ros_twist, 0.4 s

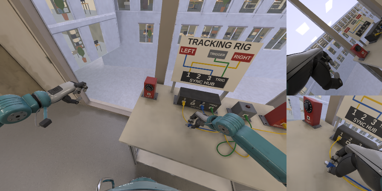R 410 -281 56, -3 30 -95, 97 -21 -10, 9, tips 15 33 125, 24 57 126, 6 57 126. L 467 291 253, 52 -24 -82, -66 50 -56, 16, tips 17 -25 107, 17 -68 108, 6 -43 74. Base. Head 0 46. Camera 121 0 606, 70 0 -72, 0 -100 0

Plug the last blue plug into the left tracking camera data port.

right_twist: {linear: {x: 0.040, y: 0.060, z: 0.013}, angular: {x: 0.20, y: 0.23, z: -0.58}}
right_gripper: {position: 0.000}
right_thumb: {thumb_x: 0.000, thumb_y: 0.000, thumb_z: 0.000}
right_index: {index_x: 0.000, index_y: 0.000, index_z: 0.000}
right_middle: {middle_x: 0.000, middle_y: 0.000, middle_z: 0.000}
left_twist: {linear: {x: 0.000, y: 0.000, z: 0.000}, angular: {x: 0.00, y: 0.00, z: 0.00}}
left_gripper: {position: 0.016}
left_thumb: {thumb_x: 0.000, thumb_y: 0.000, thumb_z: 0.000}
left_index: {index_x: 0.000, index_y: 0.000, index_z: 0.000}
left_middle: {middle_x: 0.000, middle_y: 0.000, middle_z: 0.000}
cmd_vel: {linear: {x: 0.000, y: 0.000}, angular: {z: 0.000}}
head: {pan: 0.00, tilt: 0.00}
